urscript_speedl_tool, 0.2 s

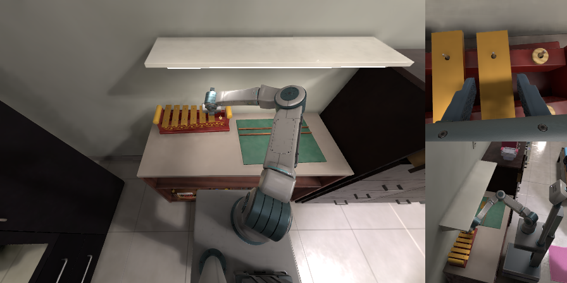R -9 660 689, -2 86 51, 100 0 5, 49. Base. Camera 776, 0 82 57, 100 0 0

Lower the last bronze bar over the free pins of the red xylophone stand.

speedl(in_tool([0.048, 0.008, -0.092, 0.00, 0.00, 0.00]), a=5)
rq_move(141)
set_base([0.000, 0.000, 0.00])
